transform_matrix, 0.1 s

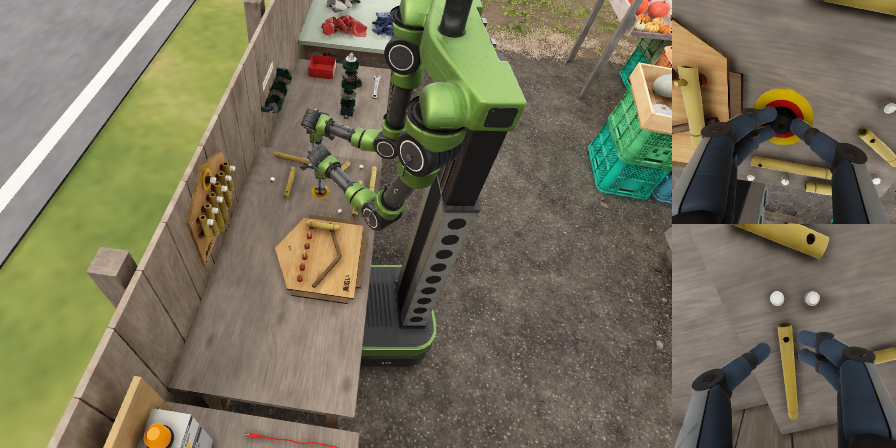R 366 -442 871, 1 6 -100, 29 95 6, 29, tips 0 -24 145, 12 23 146, -12 23 146. L 344 -207 898, 1 5 -100, -8 -100 -5, 14, tips 0 15 145, 12 -16 146, -12 -16 147. Base. Camera 346 1009 2225, -4 -61 -79, -100 1 4
right matrix: -0.956 0.292 0.012 0.366 0.292 0.954 0.063 -0.442 0.007 0.064 -0.998 0.871; gripper: 0.029; thumb: 0.000 -0.024 0.145; index: 0.012 0.023 0.146; middle: -0.012 0.023 0.146
left matrix: 0.997 -0.078 0.006 0.344 -0.078 -0.996 0.049 -0.207 0.002 -0.050 -0.999 0.898; gripper: 0.014; thumb: 0.000 0.015 0.145; index: 0.012 -0.016 0.146; middle: -0.012 -0.016 0.147
base: 0.000 0.000 0.000

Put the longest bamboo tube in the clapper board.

right matrix: -0.956 0.292 0.008 0.406 0.292 0.956 0.031 -0.448 0.002 0.032 -0.999 0.851; index: 0.012 0.022 0.146; middle: -0.012 0.022 0.146
left matrix: 1.000 0.031 0.000 0.380 0.031 -0.998 0.059 -0.131 0.002 -0.059 -0.998 0.899; gripper: 0.001; thumb: 0.000 0.004 0.140; index: 0.012 -0.007 0.143; middle: -0.012 -0.005 0.143
